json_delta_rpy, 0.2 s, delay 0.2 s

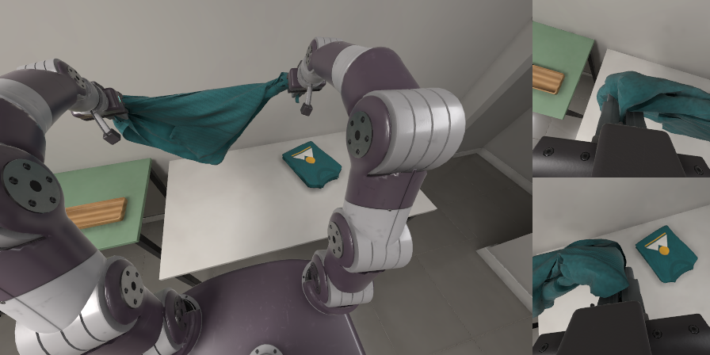R 576 -252 1506, 70 -6 -71, -9 -100 0, 8. L 575 280 1506, 70 9 -71, 13 -99 0, 11. Base. Camera 16 -17 1825, 60 -14 -79, -23 -97 0

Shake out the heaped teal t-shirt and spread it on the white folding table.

{"right": {"position": {"x": -0.4, "y": -0.9, "z": -18.7}, "grip": 0.04}, "left": {"position": {"x": -0.4, "y": 0.0, "z": -18.8}, "grip": 0.06}}
